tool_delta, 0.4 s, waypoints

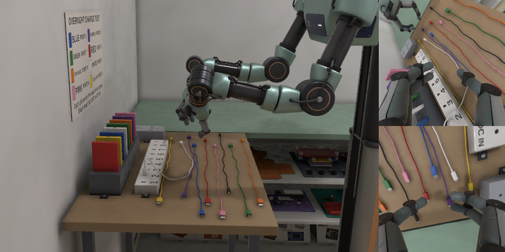R 17 452 1650, -2 100 -2, -98 -2 20, 41, tips 0 -35 134, 12 22 131, -12 23 131. L 20 372 1318, -7 73 68, 58 58 -57, 45, tips 0 38 146, 12 -25 147, -12 -24 147. Base. Camera 1398, 0 27 96, 100 -1 0

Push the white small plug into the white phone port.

R511523516502498493484t500511495i500495500m500495500 L485479497501503501483t500489500i500506500m500504500 B500500500
